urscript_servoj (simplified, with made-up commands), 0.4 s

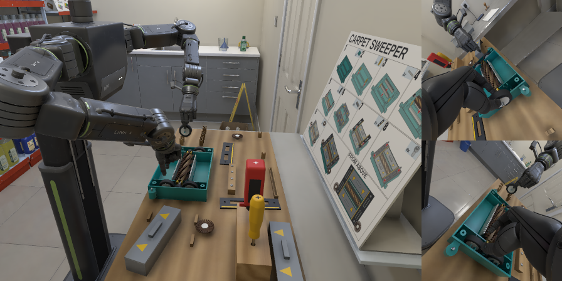R joints 93 75 -121 127 104 -40 -54, 339 -202 109, 0 -1 -100, 1 100 -1, 13, tips 13 21 104, 12 58 106, 5 36 62, -8 34 55, -17 33 50. L joints 98 49 -122 128 89 -31 -18, 351 74 134, 0 1 -100, 1 100 1, 4, tips 13 -27 104, 13 -50 105, 6 -37 54, -8 -35 48, -18 -35 44. Torso joints 819. Base. Camera 531 -886 548, -8 89 -44, 100 9 1
right: servoj([1.6192, 1.3052, -2.1189, 2.2136, 1.8112, -0.6894, -0.9404])
right: rq_move(213)
right: set_thumb([0.013, 0.021, 0.104])
right: set_index([0.012, 0.058, 0.106])
right: set_middle([0.005, 0.036, 0.062])
right: set_ring([-0.008, 0.034, 0.055])
right: set_little([-0.017, 0.033, 0.050])
left: servoj([1.7041, 0.8573, -2.1257, 2.2397, 1.5453, -0.5419, -0.3087])
left: rq_move(243)
left: set_thumb([0.013, -0.027, 0.104])
left: set_index([0.013, -0.050, 0.105])
left: set_middle([0.006, -0.037, 0.054])
left: set_ring([-0.008, -0.035, 0.048])
left: set_little([-0.018, -0.035, 0.044])
set_torso([0.819])
set_base([0.000, 0.000, 0.0000])

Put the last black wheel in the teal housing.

right: servoj([1.6213, 1.3075, -2.1181, 2.2169, 1.8107, -0.6908, -0.9387])
right: rq_move(214)
right: set_index([0.012, 0.058, 0.105])
left: servoj([1.6186, 0.6906, -2.1092, 2.2216, 1.2456, -0.5091, 0.0357])
left: rq_move(255)
left: set_thumb([0.014, -0.034, 0.103])
left: set_index([0.014, -0.042, 0.103])
left: set_ring([-0.008, -0.034, 0.049])
left: set_little([-0.018, -0.035, 0.043])
set_torso([0.818])
set_base([0.000, 0.000, 0.0002])
